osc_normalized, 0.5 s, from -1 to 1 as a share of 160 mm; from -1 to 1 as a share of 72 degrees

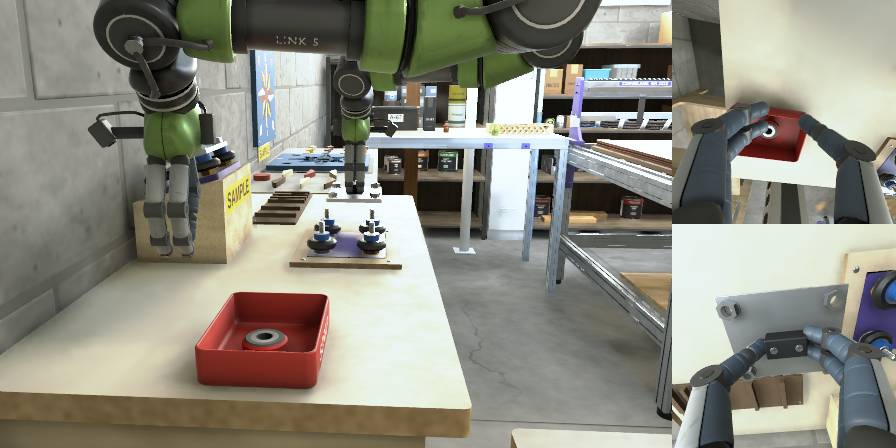R 583 -249 82, 0 2 -100, -31 95 2, 37, tips 0 -25 144, 12 29 146, -12 29 146. L 562 366 126, 0 0 -100, 38 -93 0, 32, tips 0 25 145, 12 -25 146, -12 -25 147. Base. Camera 176 871 291, 36 -90 -24, -93 -37 0

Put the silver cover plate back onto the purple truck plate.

[-0.143, 0.486, 0.096, 0.006, 0.001, -0.001, 0.65, 0.000, 0.000, 0.000, 0.000, 0.000, 0.000, 0.000, 0.000, 0.000, 0.000, 0.000, 0.000, 0.000, 0.000, 0.000, 0.49, 0.000, 0.000, 0.000, 0.000, 0.000, 0.000, 0.000, 0.000, 0.000, 0.000, 0.000, 0.000]
